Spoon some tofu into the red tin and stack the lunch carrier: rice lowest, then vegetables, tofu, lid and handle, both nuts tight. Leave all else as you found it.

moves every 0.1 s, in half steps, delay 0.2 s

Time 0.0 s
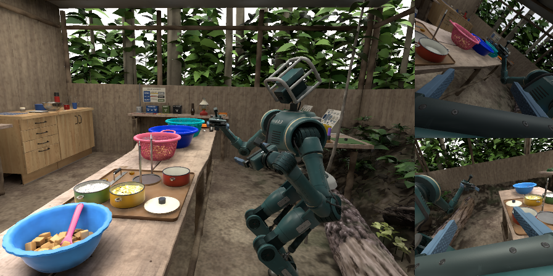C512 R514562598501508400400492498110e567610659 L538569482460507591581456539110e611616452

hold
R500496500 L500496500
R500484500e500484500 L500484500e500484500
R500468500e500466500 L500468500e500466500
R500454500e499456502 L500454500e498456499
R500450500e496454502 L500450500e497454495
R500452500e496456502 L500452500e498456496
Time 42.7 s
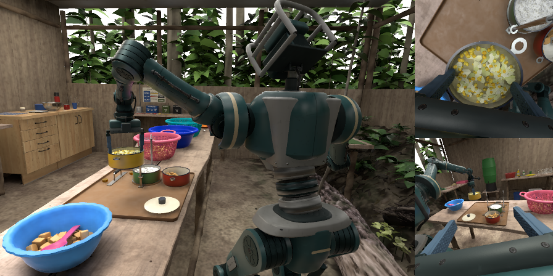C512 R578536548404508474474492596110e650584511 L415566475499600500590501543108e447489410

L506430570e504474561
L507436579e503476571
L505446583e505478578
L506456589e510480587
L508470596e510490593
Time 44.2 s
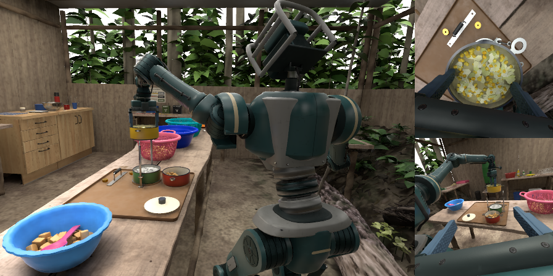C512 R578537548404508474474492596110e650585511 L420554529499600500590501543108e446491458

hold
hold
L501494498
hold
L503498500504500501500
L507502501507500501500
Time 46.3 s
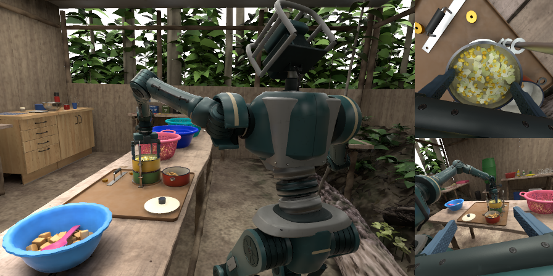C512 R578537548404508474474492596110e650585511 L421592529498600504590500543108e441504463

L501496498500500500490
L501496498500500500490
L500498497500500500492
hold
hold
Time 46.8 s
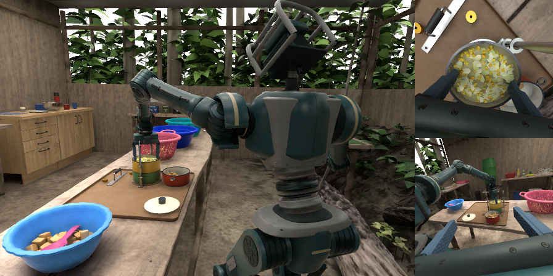C512 R578536548404508474474492596110e650584511 L421591529498600505590500543098e441503462

L500500500
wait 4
L500480500500500500460
L503462500500500500460
L510458501502500501460
L520466498506502502500
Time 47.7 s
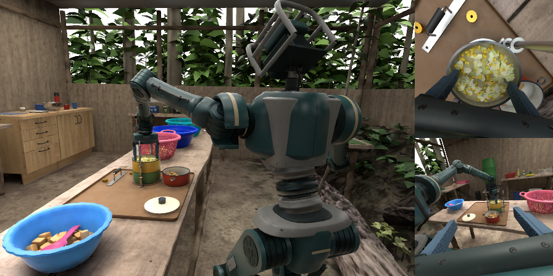C512 R578537548404508474474492596110e650585511 L421590529498600504590500543094e441503462

L541478498512502505500e497478463
L564490496518502507460
L585502496522504511460
L600512496525506511460
L606520496528506510465e524460497
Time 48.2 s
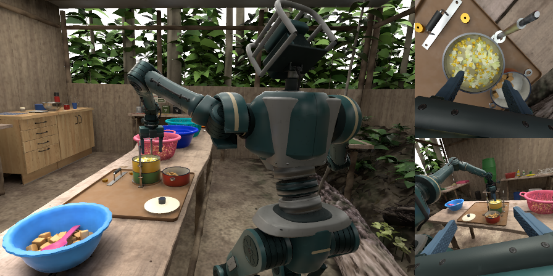C512 R578536548404508474474492596110e650584511 L430582529494599513591500542070e441496454

L603524493529504512500e524470512
L596528492525504511500e515490523
L590532493522506508500e486530520
L580534495522506508500e461570515
L571536497523504509500e467578530
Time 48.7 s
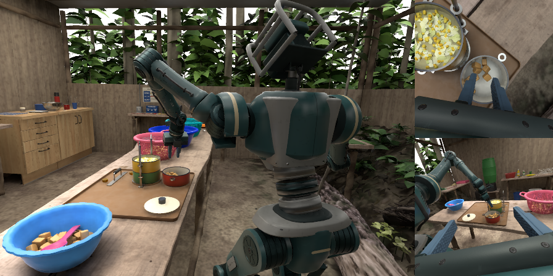C512 R578537548404508474474492596110e650584511 L457588528484591538593501537026e447487455

L558536499522502508500e485564542
L537534503516502503500
L517524501507502501500
L506510500503500500500
L502502501
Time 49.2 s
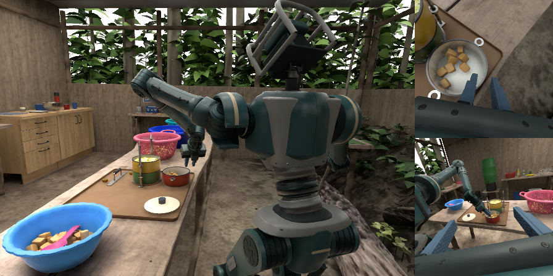C512 R578537548404508474474492596110e650584511 L475598527479581555594501534026e441504464

hold
hold
L497512510
L493526520502500501500
L491534526
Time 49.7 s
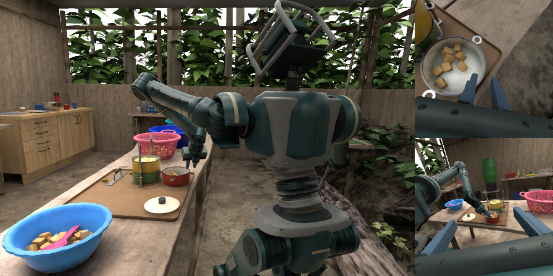C512 R578536548404508474474492596110e650584511 L476600528479580556594501534026e441506465

L491534526
L492532525
L493528520e509512523
L497516510
hold
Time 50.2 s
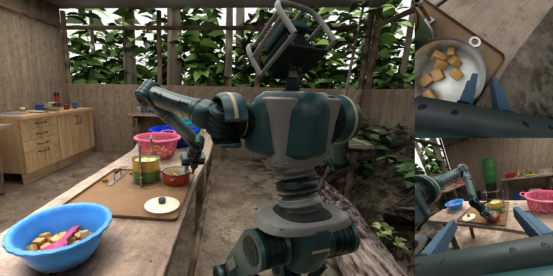C512 R578537548404508474474492596110e650584511 L474609534479580556594501534026e442512471

hold
L499498502500500500474
hold
L500500500
hold
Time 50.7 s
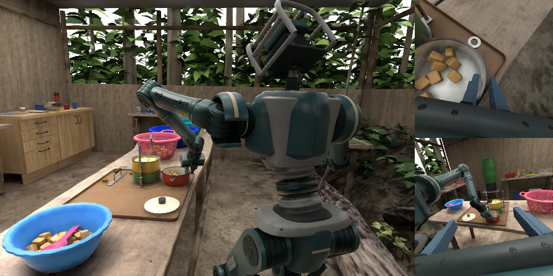C512 R578537548404508474474492596110e650584511 L473610535479580557594501534016e443512473

hold
hold
hold
hold
hold
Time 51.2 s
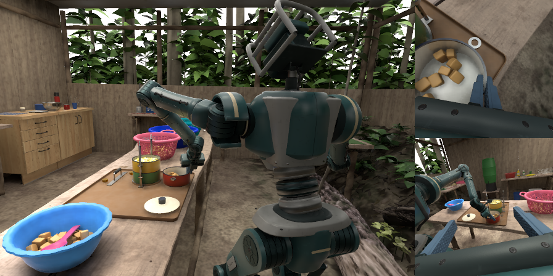C512 R578537548404508474474492596110e650584511 L473610535479580557594501534005e443512473

hold
L500480500
L500454500
L499426502
L500408500e510432464
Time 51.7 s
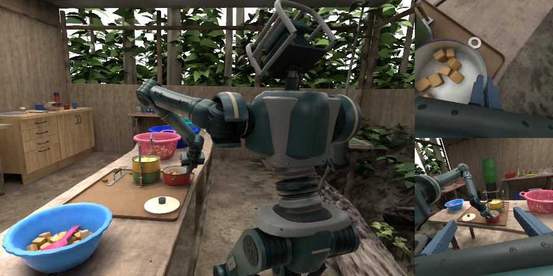C512 R578537548404508474474492596110e650584511 L473607535479580556594501534005e443511472

L500400500e513426456
L500398503e504448446
L497404503e500462445
L495412503e506460450
L481422504502502501500e506466450
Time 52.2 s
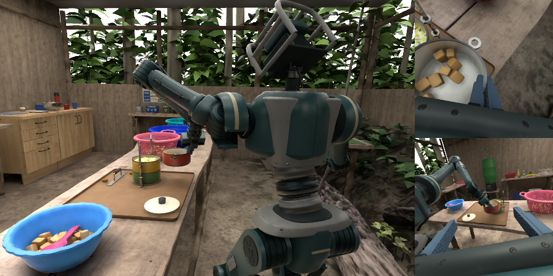C512 R578537548404508474474492596110e650584511 L474582535479580556594501534005e444495460

L464432506e498480446
L444436507e491494443
L427438509
L418440510500500503500
L416448510
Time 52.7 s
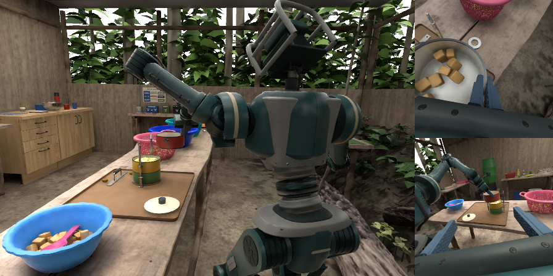C512 R578536548404508474474492596110e650584511 L464562536480580557594500533005e443489445

L413458510
L418470510
L434486507
L454506505
L475528502502500501500
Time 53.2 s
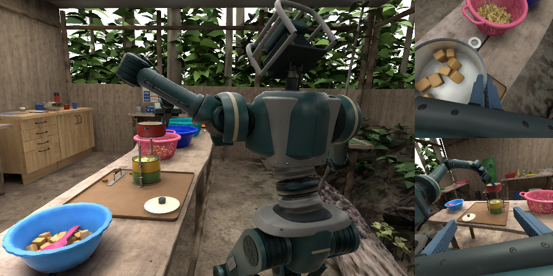C512 R578537548404508474474492596110e650584511 L441550538480580556594501533005e440494435

L489544501
L496550499
L500544497
L501524498
hold
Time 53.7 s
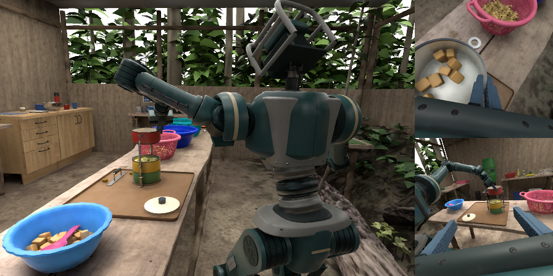C512 R578537548404508474474492596110e650584511 L435560539479580557594501533005e437498435

hold
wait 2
L498506496499500502500
L496516492497502503500
L496526492
L498534496499500502500
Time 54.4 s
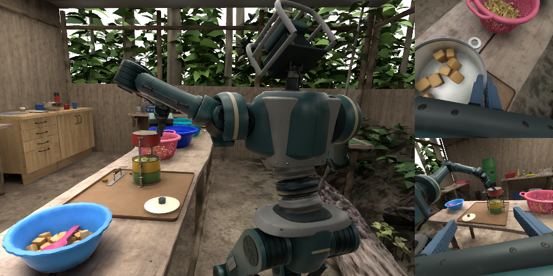C512 R578537548404508474474492596110e650584511 L436563538479580557594501533005e437499436

L501540498
L501542498
L501542498
L500540500
L500534500
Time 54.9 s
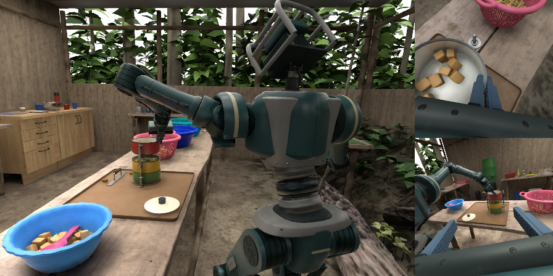C512 R578537548404508474474492596110e650584511 L435573537479580556595502532005e436501438

L501524498
L500512497500500500500
hold
hold
L500498500
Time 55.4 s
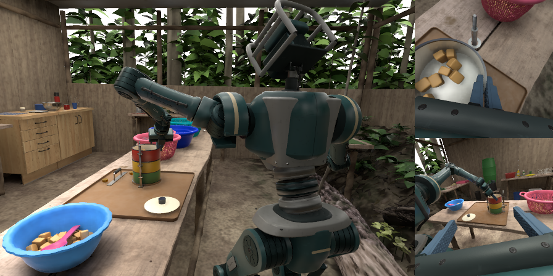C512 R578537548404508474474492596110e650584511 L435581537479580556595502532005e435504440

L500498500500500500517
hold
hold
hold
hold
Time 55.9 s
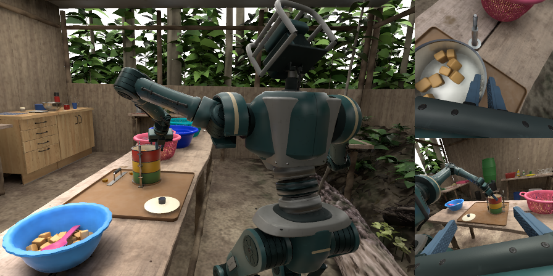C512 R578536548404508474474492596110e650584511 L435581537480580556595501532019e435504440

hold
hold
hold
hold
hold
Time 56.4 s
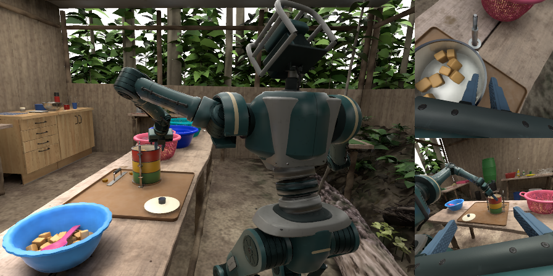C512 R578537548404508474474492596110e650584511 L435581537479580556595502532022e435504440

L503482490
L507464477500500500524
L510454469500502500500
L511454465499504502500
L511468457497506500500
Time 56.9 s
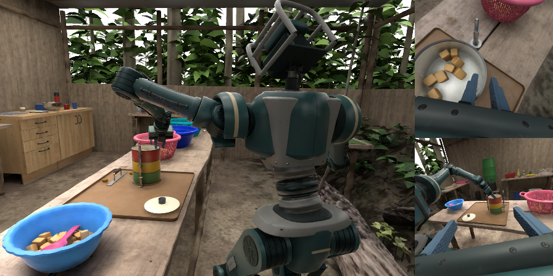C512 R578537548404508474474492596110e650584511 L436576534480580556595502532028e435504436

L509484450497508500500e487572429
L510496451497510500500e489580436
L511504459497510500500e502530454
L511506465497510500500
L508506462497508500500
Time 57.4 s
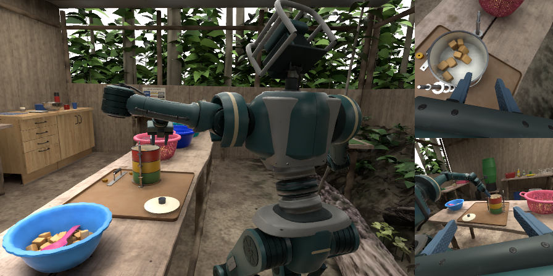C512 R578536547404508474474492596110e650584511 L439570521484581556597502525046e433517419

L507506461498506499500e526436472
L507506461498506499500
L511512441497512500500
L517524412496518499500
L517530399496520499500
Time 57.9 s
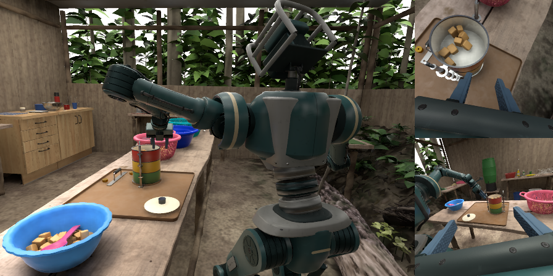C512 R578537548404508474474492596110e650584511 L441572510488582555598503518046e439504411

L515536402496520499500
L509544406496522499500
L503552403494522500500
L508560404494522500500
L517566409493522499500
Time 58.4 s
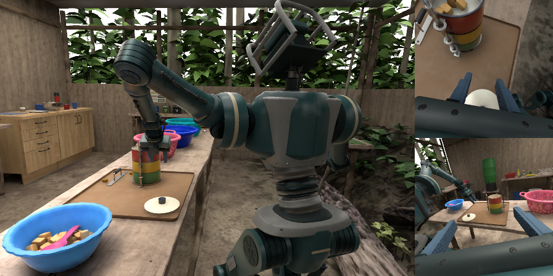C512 R578537548404508474474492596110e650584511 L445582484499584554600503498046e453493395

L522568424494520500500
L528568440494518500500
L522560461496514499500
L511546481497508500500
L505528491
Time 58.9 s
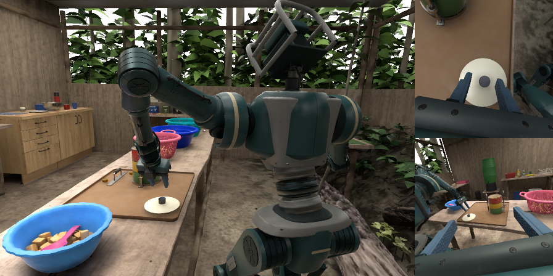C512 R578536548404508474474492596110e650584511 L450601463508587549598502480046e457499385

L501512496
hold
hold
L499512502498500499500
L500524503
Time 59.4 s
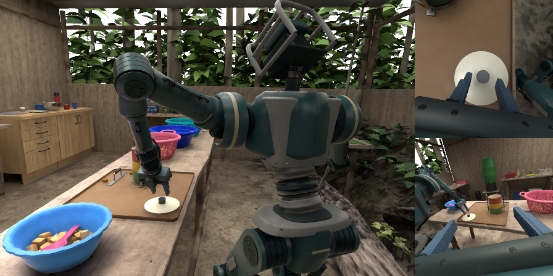C512 R578536548404508474474492596110e650584511 L451606461509587548597502478046e454501387

L501532508e469510534
L502534513497500500500e462510544
L506532515e466514540
L507526514500500500500e478520523
L502514507e490516505
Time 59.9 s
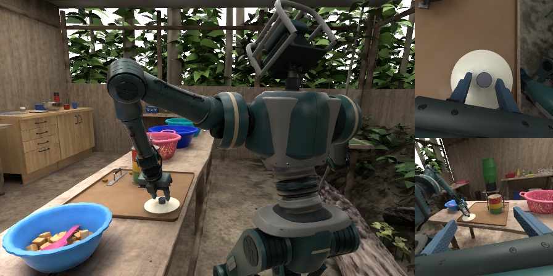C512 R578536548404508474474492596110e650584511 L452613464510588546597501477046e447503394

Le498506499
hold
L500500500500500500460
L500500500500500500460
L500500500500500500460
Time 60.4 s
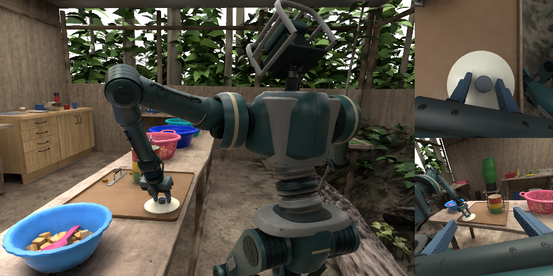C512 R578537548404508474474492596110e650584511 L452616465510588547597501477046e444506397

L500500500500500500465
hold
hold
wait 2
L500478500e510480498
L497454503
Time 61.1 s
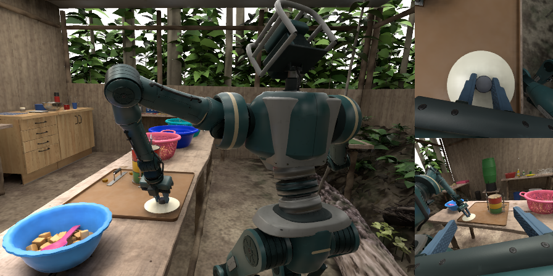C512 R578537548404508474474492596110e650584511 L452616465510588547597501477029e444506397

L491428511
L487410518500498500500
L485404527
L482406534500498500500
L482408543500496500500
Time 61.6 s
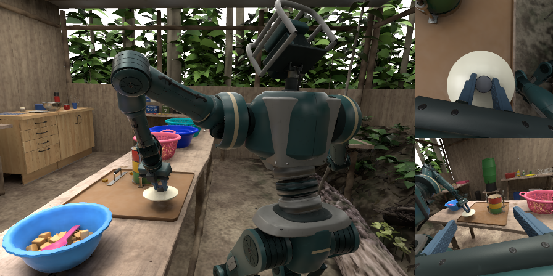C512 R578537548404508474474492596110e650584511 L450601467509588547598501478029e452498390

L483410548
L478416554501496498500
L472420560501496498500
L468424565502496501500
L466428568502496501500
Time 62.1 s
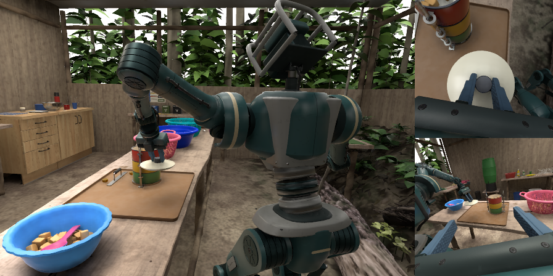C512 R578537548404508474474492596110e650584511 L445575479508588547598501482029e457496387

L465432572500496500500
L464438577500494500500
L461444580502494501500
L459450583502496501500
L460462581502496501500e462516575
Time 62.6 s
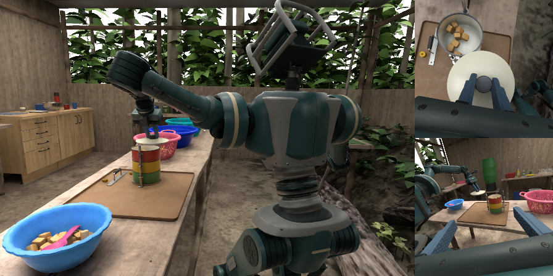C512 R578536548404508474474492596110e650584511 L436555498506588547599501486029e446498399

L461472577502496501500e478496576
L465486572503496503500e490482570
L467502569e496478570
L472524560503498500500
L480542546503496500500
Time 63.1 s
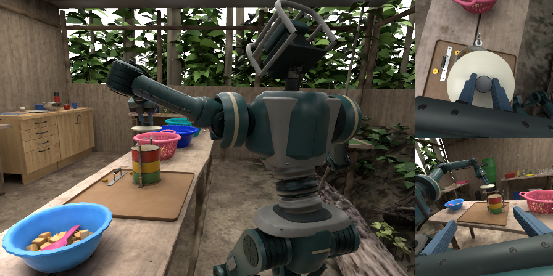C512 R578537548404508474474492596110e650584511 L425547519504588547600501490029e438500420

L487562531
L493580520
L498578509502500501500
L500562503
L501534498
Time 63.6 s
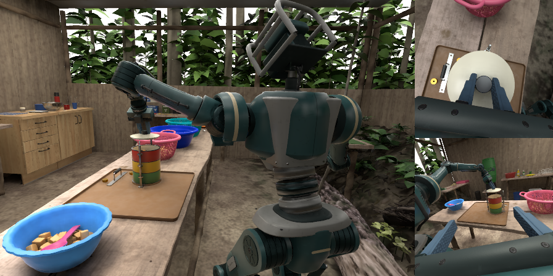C512 R578537548404508474474492596110e650584511 L420561531503588548600501492029e436501433

L501512498
hold
hold
L502500501
L504504501
L507506501501500498500
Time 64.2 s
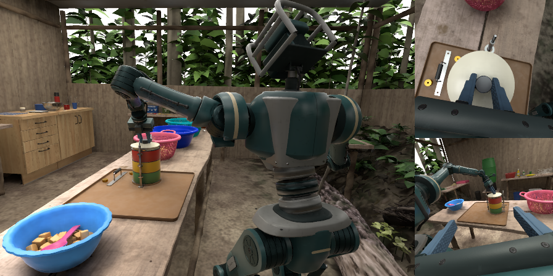C512 R578537548404508474474492596110e650584511 L420570531503588548600501492029e435503434

L504508501
L500510500
L500510500
L500510500
hold
